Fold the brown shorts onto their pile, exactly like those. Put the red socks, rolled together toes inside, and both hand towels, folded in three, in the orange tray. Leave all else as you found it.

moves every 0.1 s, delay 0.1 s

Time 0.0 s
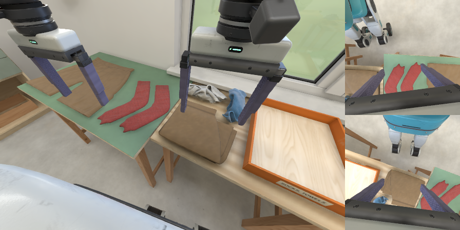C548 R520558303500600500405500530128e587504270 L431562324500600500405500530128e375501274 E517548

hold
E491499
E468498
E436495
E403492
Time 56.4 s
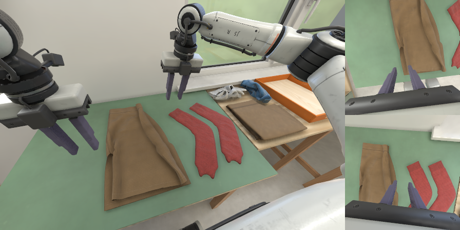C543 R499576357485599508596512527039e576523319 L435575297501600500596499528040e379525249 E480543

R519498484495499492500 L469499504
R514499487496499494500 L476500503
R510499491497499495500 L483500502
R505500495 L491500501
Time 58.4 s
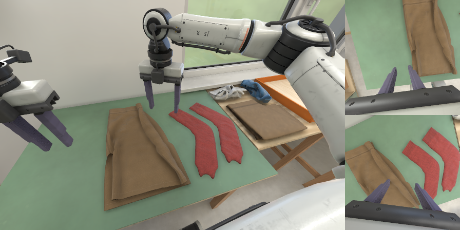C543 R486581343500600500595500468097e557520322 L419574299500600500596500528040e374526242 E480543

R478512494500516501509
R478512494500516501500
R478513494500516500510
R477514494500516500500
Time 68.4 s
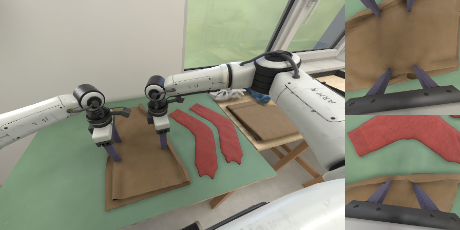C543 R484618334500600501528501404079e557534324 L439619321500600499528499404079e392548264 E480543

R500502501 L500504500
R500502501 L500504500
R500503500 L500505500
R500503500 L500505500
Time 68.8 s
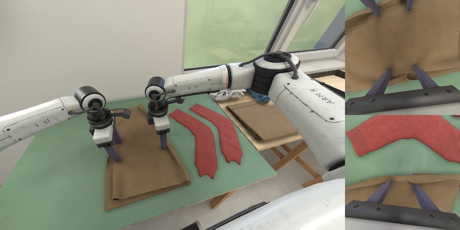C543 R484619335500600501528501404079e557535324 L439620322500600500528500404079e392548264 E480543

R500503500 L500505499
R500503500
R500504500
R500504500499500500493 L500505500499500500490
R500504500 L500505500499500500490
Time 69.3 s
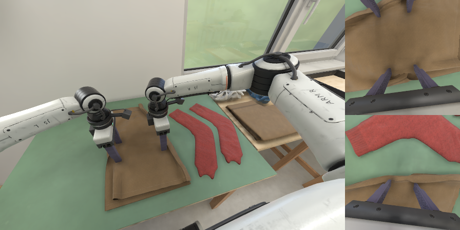C543 R484620335500600501528501404079e557535324 L439620322500600500528500404079e392548264 E480543

R500505500 L500505499500500499490
R500505500500500500504
R500505500500500500490 L500505499499500500500
hold
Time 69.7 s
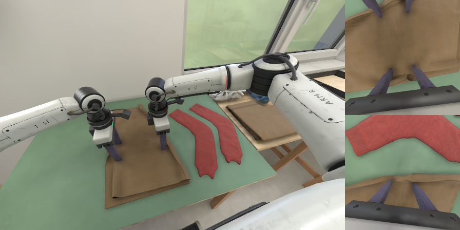C543 R484620335499600500528500404073e557535324 L439620322500600501528500404070e391549264 E480543

R500505500500500500494 L500505499499500500496
R500505500500500499504
hold
R501505501500500500500 L499504499
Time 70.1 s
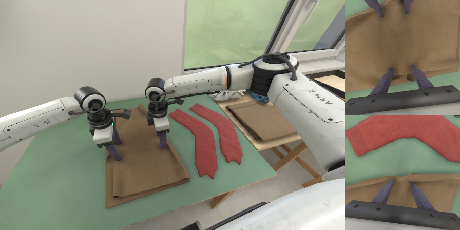C543 R484620335500600500528500404065e556535324 L439620322500600500528500404066e392548264 E480543

R501505500500500500495 L499504499499500500493
L500505499
R501506500
hold
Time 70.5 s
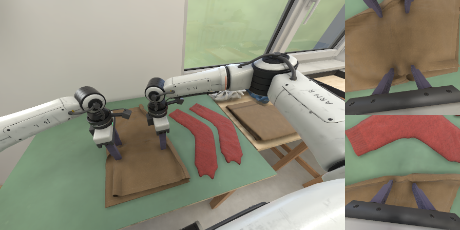C543 R484620335500600500528500404063e556535324 L439620322500600500528500404060e392548264 E480543

R501505500500500500494 L500504499500500500495
hold
L500505500
hold
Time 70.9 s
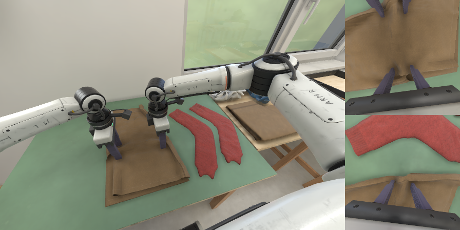C543 R484620335499600500528500404057e556535324 L439620322500600500528501404055e391548264 E480543

R501506501500500500494 L500505500499500500494
hold
hold
hold
R501505501500500499494 L499505499500500499495
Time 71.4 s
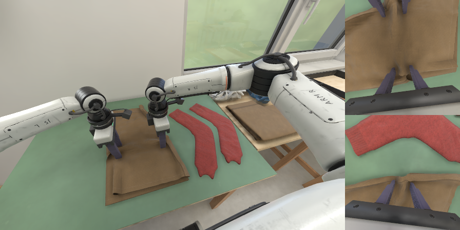C543 R484620335499600500528501404052e557535324 L439620322500600500528500404050e392548264 E480543

hold
L499505499499500500500
R501506500
R501506500500500500494 L500506499499500500494
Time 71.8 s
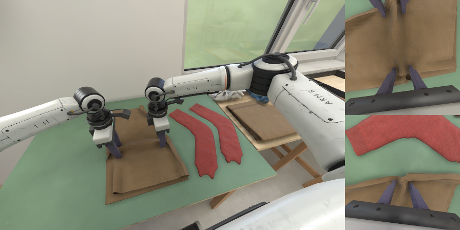C543 R484620335500600500528500404046e556535324 L439620322500600500528500404045e391549264 E480543

hold
hold
R501505501
R501505501500500500494 L499505499499500500494
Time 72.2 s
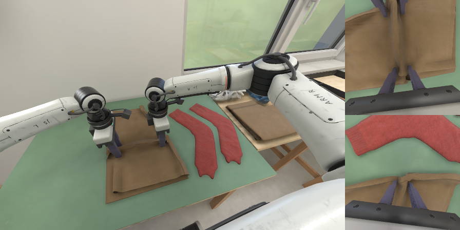C543 R484620335499600500528501404041e556535324 L439620322500600500528500404040e391549264 E480543

hold
R501506500
R501506500500500499500
R501505500500500499494 L500506500500500500495
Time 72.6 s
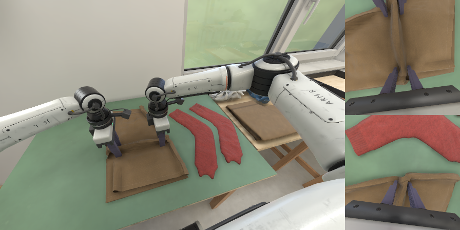C543 R484620335499600501528501404035e556535324 L439620322500600500528500404034e391548264 E480543

hold
L500505499499500500500
hold
R501506501499500500494 L500506499499500500494
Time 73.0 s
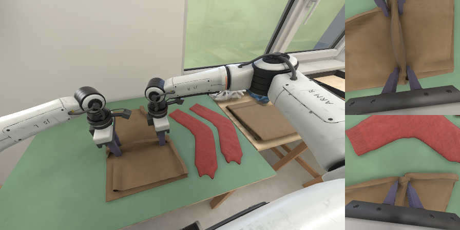C543 R484620335499600501528501404030e556535324 L439620322500600500528500404030e391548264 E480543

hold
R501505500 L499505499
hold
R501505500500500499494 L500505499500500500494
hold
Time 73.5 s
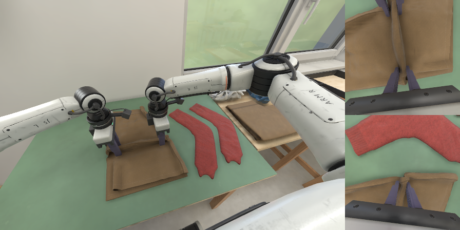C543 R484620335499600500528501404020e556535324 L439620322500600500528500404019e391548264 E480543

L500506499499500500500
R501506500
R501506500500500500493 L499506499499500500494
hold
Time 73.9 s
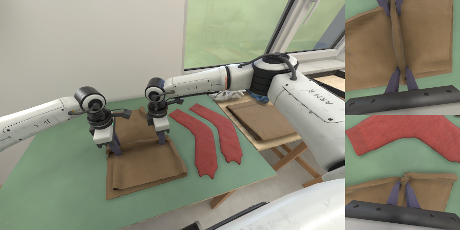C543 R484620335499600501528501404015e556535324 L439620322500600500528500404016e391548264 E480543

hold
hold
R502505500499500499493 L500506500499500500492
R502505500499500499493 L500506500499500500492
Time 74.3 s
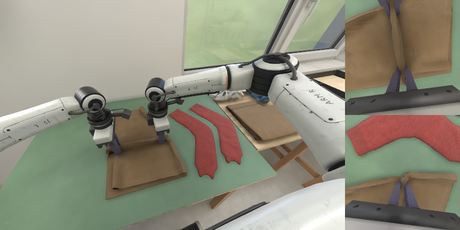C543 R484619335499600501528502404012e557535324 L439620322500600500528500404013e391548264 E480543

R501506499499500499494 L499506499500500500494
R501505499499500499494 L499506499500500500494
R502505500499500499494 L499506499499500500494
hold
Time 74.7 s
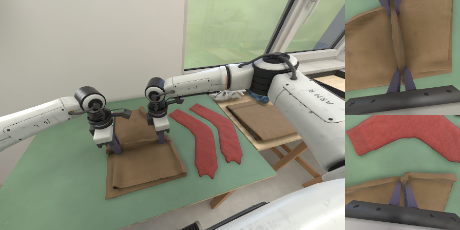C543 R484619335499600501529501404011e556535324 L439620322500600500528500404012e392548264 E480543

L499507499
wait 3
L499506499
hold
hold
R501501500 L499502499500500500500
R501496500500501500500 L499497499501500500500
R501490500501501500500 L499490500
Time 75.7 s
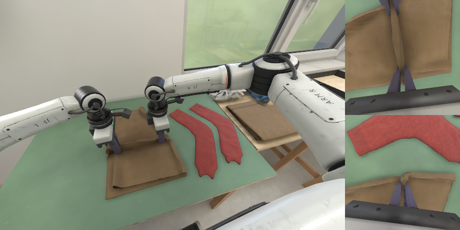C543 R484618335499600501528501404009e557534324 L439619321500600501528501404011e391548263 E480543

R501484501502500500500 L500483501501500500500
R500478502 L499478501502500501500
R499474502502500500500 L499474502503500501500
R500472502502500500500 L499472502503500501500
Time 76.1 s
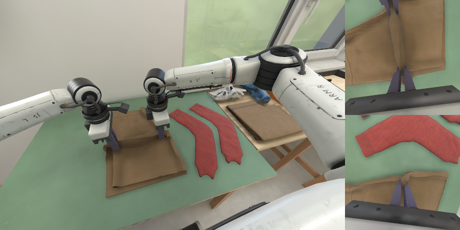C543 R484609335499600504528504404009e558530323 L439609322499600504528504404010e390543263 E480543

R500472502502500500500 L499472501502500501500
R500473502503500501500 L500473502502500500500
R500474502 L499473502502500500500
R500476502502501500500 L499476501502500501500
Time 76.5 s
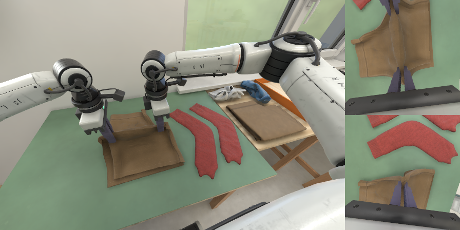C543 R484599336498600507528507404009e559525323 L439599323499600507528507404010e390539263 E480543

R499480502 L499480501502500501500
R500486500501500500500 L500486501
R500490501 L500490501
R500495501501500500500 L500495500
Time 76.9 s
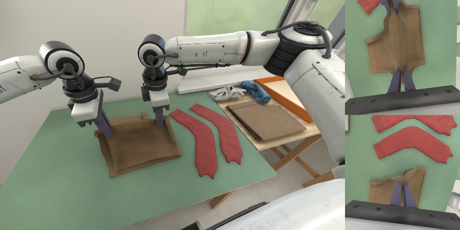C543 R484590336498600509527509404009e560521322 L439590323498600509528509404010e390534263 E480543

L500498500501500500500
R500500500
hold
hold
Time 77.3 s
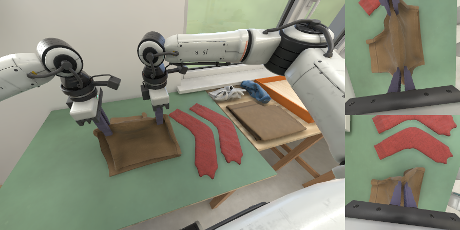C543 R484590337498600509527510404009e560520321 L439590323498599510528510405010e389534262 E480543

hold
R500494500501500500500 L500494500501500501500
R500488500503500501500 L500488501502500501500
R500482501504500501500 L500482502504500501500
R499478503505500501500 L499477503505500501500
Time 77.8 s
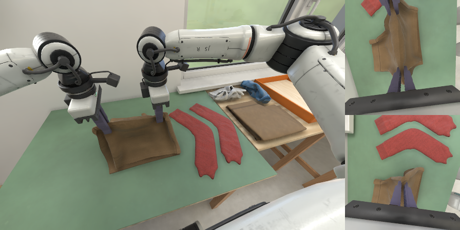C543 R483585337497599513527513405009e560518321 L439585324497599513528514405010e389532262 E480543

R498473505506500502500 L498472505505500502500
R498469507507500502500 L498469507506500502500
R498468509507500502500e502482494 L498468509507500503500
R496469510507499502500 L497469511507500503500
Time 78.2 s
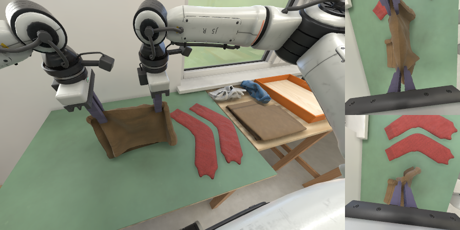C543 R483574339494597521527522406009e561514319 L438574326494598521527522406010e389527261 E480543

R496471511507499502500 L497471512508500502500
R496473512508500502500 L497472513508500502500
R496473515509500503500 L496473515509500503500
R495474518509500503500 L495474517509500503500
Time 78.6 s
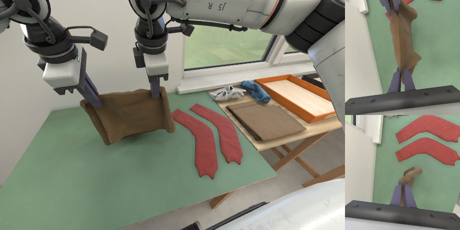C543 R481561344491594532527534410008e561507317 L436561332490594532526533410010e391521261 E480543

R494475521509500503500 L494475520509500503500
R493477522510500502500 L493476523510500503500
R494480522509500502500 L494480522509500502500
R495484519507500502500 L495484519507500502500
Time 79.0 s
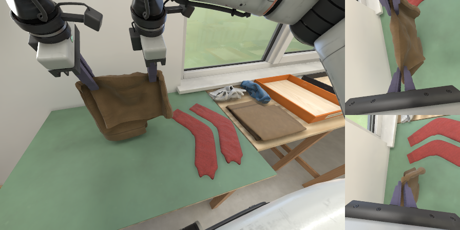C543 R478551354487588545525547415008e561504315 L434551341487588545525547415010e392517261 E480543

R496489515505500502500 L496489516505500502500
R497492511504500501500 L497492511504500501500
R498496506 L498495506
hold
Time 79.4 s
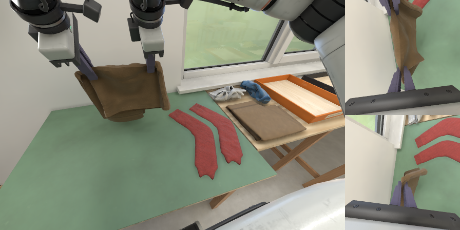C543 R477546360485585551524553418008e559503315 L432546347485585551524553418010e394515262 E480543

hold
L500500499
hold
R500499500
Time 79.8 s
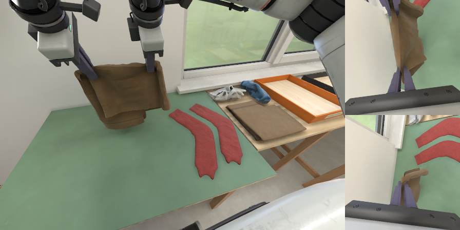C543 R477546360485585551524553419008e559503315 L432546347485585551524553418010e394515262 E480543

hold
hold
hold
hold
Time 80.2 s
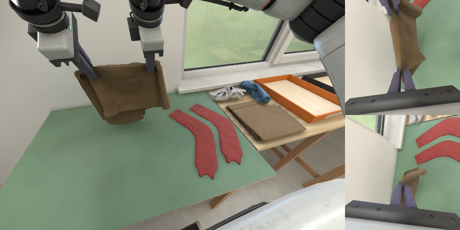C543 R477546360485585551524553419008e559503315 L432546347485585551524553418010e394515262 E480543

hold
hold
hold
hold
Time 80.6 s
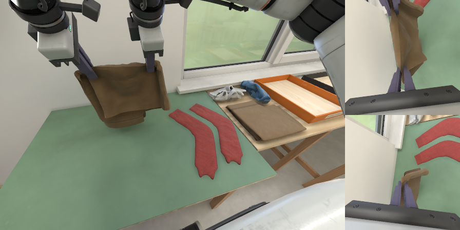C543 R477546360485585551524553419008e559503315 L432546347485585551524553418010e394515262 E480543

hold
hold
hold
hold
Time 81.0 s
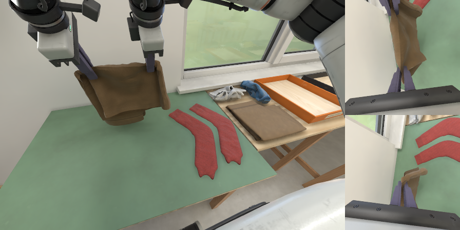C543 R477546360485585551524553419008e559503315 L432546347485585551524553418010e394515262 E480543

hold
hold
hold
hold
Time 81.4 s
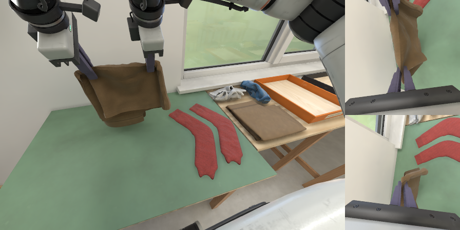C543 R477546360485585551524553419008e559503315 L432546347485585551524553418010e394515262 E480543

hold
hold
hold
hold
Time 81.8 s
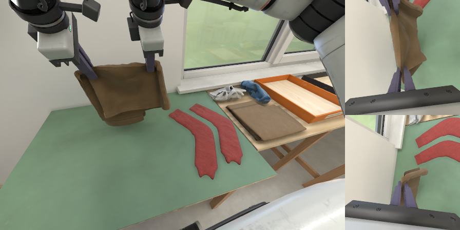C543 R477546360485585551524553419008e559503315 L432546347485585551524553418010e394515262 E480543

hold
hold
hold
hold
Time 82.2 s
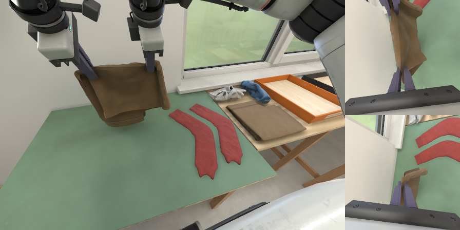C543 R477546360485585551524553419008e559503315 L432546347485585551524553418010e394515262 E480543

hold
hold
hold
hold
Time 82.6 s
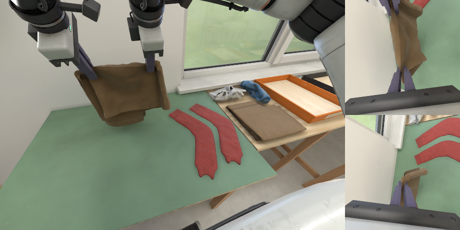C543 R477546360485585551524553419008e559503315 L432546347485585551524553418010e394515262 E480543

hold
hold
hold
hold
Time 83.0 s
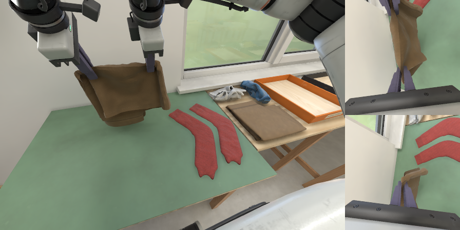C543 R477546360485585551524553419008e559503315 L432546347485585551524553418010e394515262 E480543

hold
hold
hold
hold
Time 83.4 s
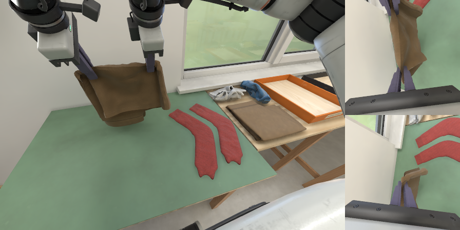C543 R477546360485585551524553419008e559503315 L432546347485585551524553418010e394515262 E480543

hold
hold
hold
B500500505
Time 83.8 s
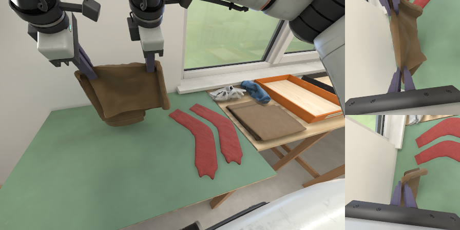C543 R477546360485585551524553419008e559503315 L432546347485585551524553418010e394515262 E480543

B500500512
B500500521
B500500528
R499500500 L499499499 B500500536
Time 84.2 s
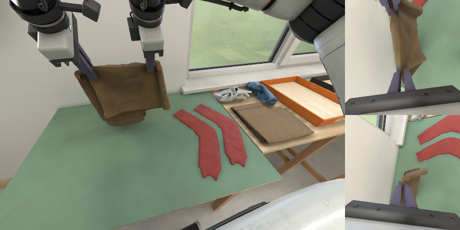C543 R477546360485585551524553418008e559503315 L432546347485585551524553418010e394515262 E480543

B500500543
B500500550
R499499499 B500500556
B500500562
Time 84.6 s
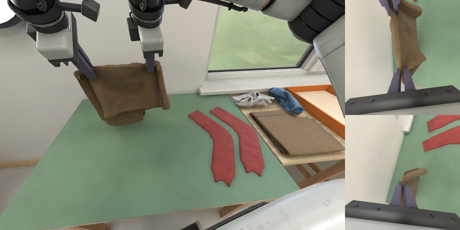C543 R476546360485585551524553418008e559503315 L432546347485585551523553418010e393515261 E480543

L499500499 B500500566
B500500570
B500500574
L500499500 B500500578
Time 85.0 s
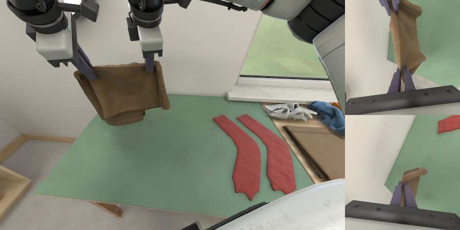C543 R476546360485585551524553418008e562503313 L431546347485585551523553418010e395516264 E480543

B500500580
B500500580
B500500580
B500500580
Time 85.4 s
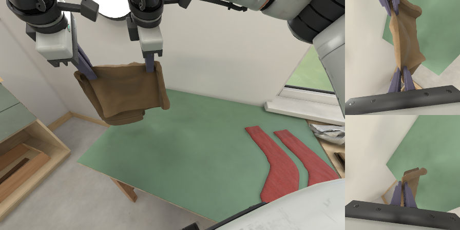C543 R476546360486585551524553418008e562503313 L431546347485585551523553418010e395516265 E480543

B500500579
B500500577
B500500574
B500500571
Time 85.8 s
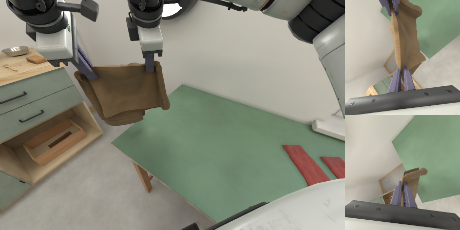C543 R476546360486585551524553418008e559503315 L432546347485585551523553418010e393516261 E480543

B500500567
B500500561
B500500555
B500500549
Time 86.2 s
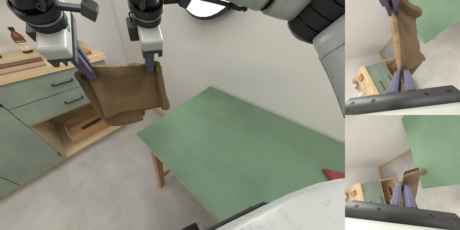C543 R476546360486585551524553418008e561503314 L432546347485585551524553418010e394516264 E480543

B500500543
R501500500 B500500535
L501499500 B500500528
B500500520
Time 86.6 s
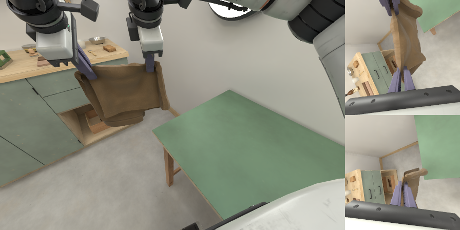C543 R476546360486585551524553419008e560503314 L432546347485585551524553418010e394515262 E480543

B500500512
R501499500 L501500501
B496500500
B490500499
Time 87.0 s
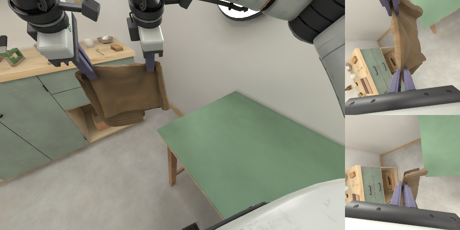C543 R476546360486585551524553418008e559503315 L432546347485585551524553418010e394515262 E480543

R501499499 B483500500
B476500500
B470500500
B464500500
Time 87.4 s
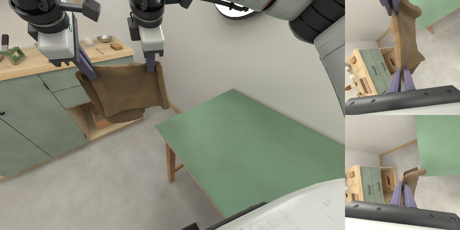C543 R477546360485585551524553418008e559503315 L432546347485585551524553418010e394515262 E480543

R500499499 B458500501
B453500500
B448500500
B444500500
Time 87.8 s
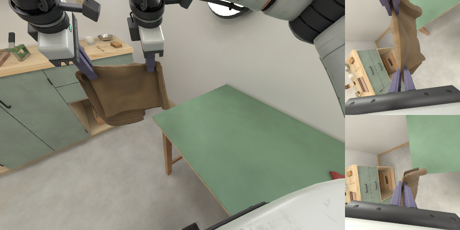C543 R477546360485585551524553418008e558503318 L432546347485585551524553418010e393515264 E480543

B440500500
B437500500
B434500500
B432500500
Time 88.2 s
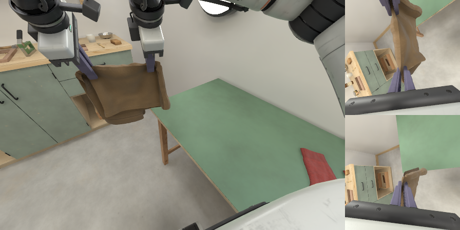C543 R477546360485585551524553419008e559503315 L432546347485585551524553418010e394515262 E480543

L500499499 B430500500
B429500500
B429500500
B429500500
